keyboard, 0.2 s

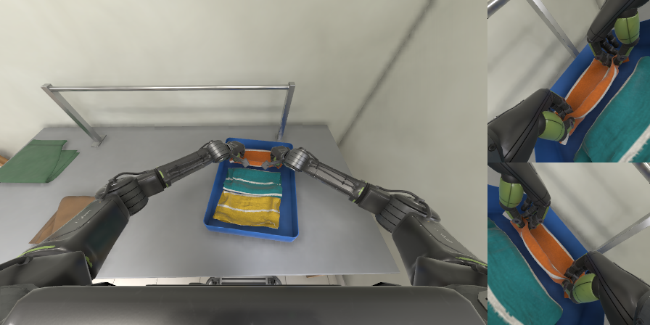R 144 613 468, 1 99 13, -21 -12 97, 0, tips 18 46 121, 21 60 126, 4 58 125, -13 52 122, -27 54 109. L -25 613 494, 2 99 13, -47 13 -87, 0, tips 17 -47 120, 22 -60 125, 4 -59 124, -13 -56 122, -28 -57 110. Base. Head 0 52. Camera 653, 0 79 61, 100 0 0

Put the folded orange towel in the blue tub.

R> f1 L> f1 s1
